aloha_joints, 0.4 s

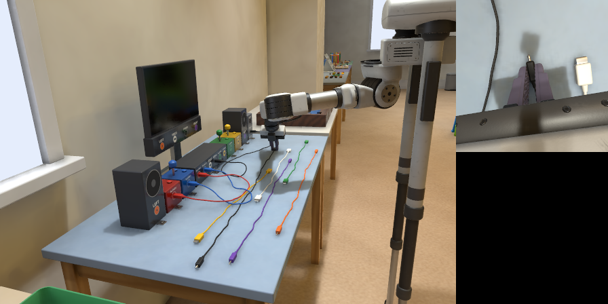R joints -35 87 103 111 -88 -54 13, 671 -254 15, 2 -43 -90, -100 -3 0, 11. Torso joints 592. Base. Camera 301 1341 500, 34 -89 -29, -94 -34 -6
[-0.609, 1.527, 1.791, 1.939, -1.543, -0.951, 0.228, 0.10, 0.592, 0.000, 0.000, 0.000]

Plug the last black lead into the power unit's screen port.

[-0.608, 1.552, 1.757, 1.956, -1.544, -0.970, 0.153, 0.00, 0.592, 0.000, 0.000, 0.000]
